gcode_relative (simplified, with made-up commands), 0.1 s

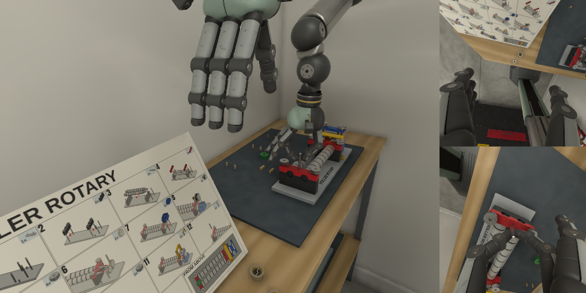R 423 -107 126, 6 2 -100, 92 39 6, 2, tips 0 -10 144, 23 79 145, 0 10 146, -23 88 141. L 402 258 389, 0 -1 -100, 0 -100 1, 126, tips 0 76 145, 23 -74 147, 0 -74 147, -23 -74 147. Base. Camera 258 549 473, 50 -76 -43, -85 -52 -6

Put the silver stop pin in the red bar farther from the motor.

T1 G91 G1 X-0.3 Y0.2 Z-1.2 A0.0 B0.0 C0.0 S0.0
